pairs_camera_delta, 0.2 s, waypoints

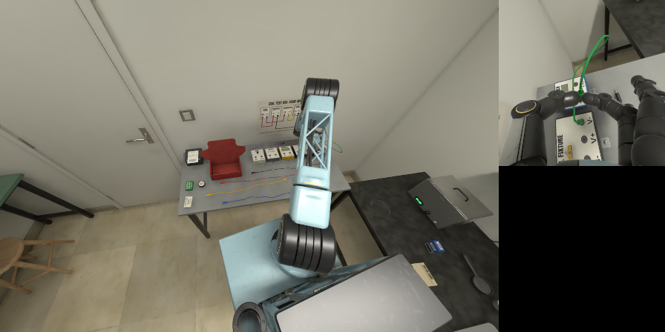R 536 -163 1232, 75 27 60, -5 93 -36, 3, tips 0 -16 159, 30 95 176, 0 11 161, -30 95 176. Camera 1027, 0 -60 -80

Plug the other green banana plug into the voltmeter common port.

position x=+31 y=-13 z=+17 rotation rx=-4.8 ry=+5.6 rz=-3.3 grip=-3 thumb thumb_x=+0 thumb_y=+17 thumb_z=-12 index index_x=+0 index_y=+1 index_z=+0 middle middle_x=+0 middle_y=-26 middle_z=-19 ring ring_x=+0 ring_y=+0 ring_z=+0
